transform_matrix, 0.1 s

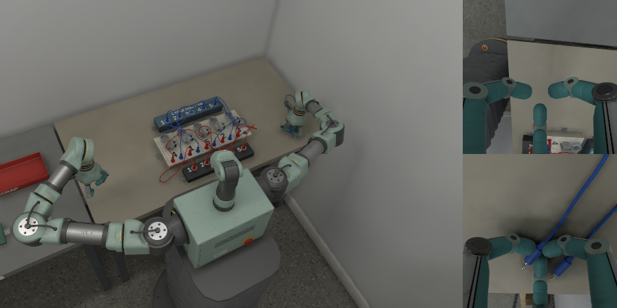R 400 -640 0, 0 0 -100, -47 -88 0, 10, tips 0 -15 132, 9 7 131, -11 7 131. L 393 328 187, 0 1 -100, 81 58 0, 24, tips 0 20 133, 17 -10 132, -17 -10 133. Base. Camera -447 385 1540, 45 -36 -81, -49 -86 11
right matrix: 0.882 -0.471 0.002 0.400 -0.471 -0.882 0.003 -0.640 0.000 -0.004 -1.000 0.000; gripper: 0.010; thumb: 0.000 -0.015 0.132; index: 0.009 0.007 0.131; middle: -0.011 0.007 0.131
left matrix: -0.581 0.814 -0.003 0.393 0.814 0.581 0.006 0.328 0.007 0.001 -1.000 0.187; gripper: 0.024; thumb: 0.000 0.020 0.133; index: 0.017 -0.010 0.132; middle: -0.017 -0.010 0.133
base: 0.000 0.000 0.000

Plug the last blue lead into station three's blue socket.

right matrix: 0.882 -0.471 0.003 0.401 -0.471 -0.882 0.003 -0.642 0.002 -0.004 -1.000 0.025; gripper: 0.000; thumb: 0.000 -0.009 0.129; index: 0.007 0.004 0.128; middle: -0.008 0.002 0.128
left matrix: -0.581 0.814 -0.003 0.393 0.814 0.581 0.005 0.327 0.005 0.001 -1.000 0.187; index: 0.017 -0.010 0.133; middle: -0.018 -0.010 0.133
